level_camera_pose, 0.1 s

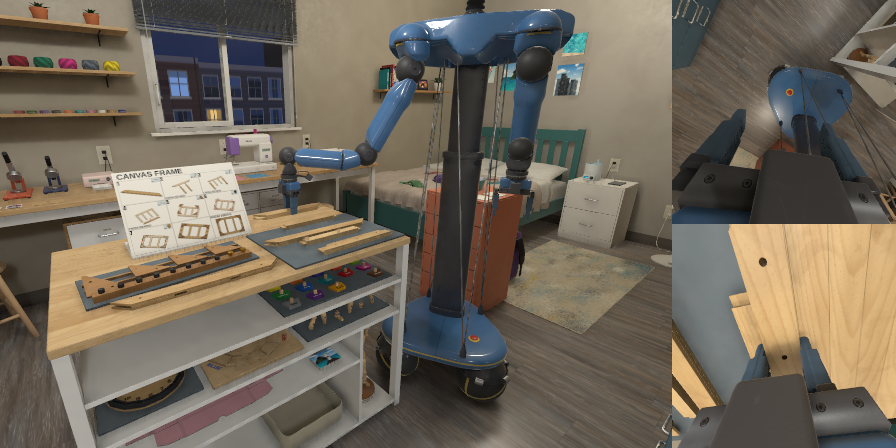R -191 405 1416, 0 100 -2, -60 2 80, 40. L 615 356 1196, 0 100 0, -92 0 40, 94. Base. Camera 472, 0 31 95, 100 1 0
R452601604500600498440502580040 L654589549500600500408500540094 B500500500

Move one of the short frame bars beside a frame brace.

R448607611500600499440501580030
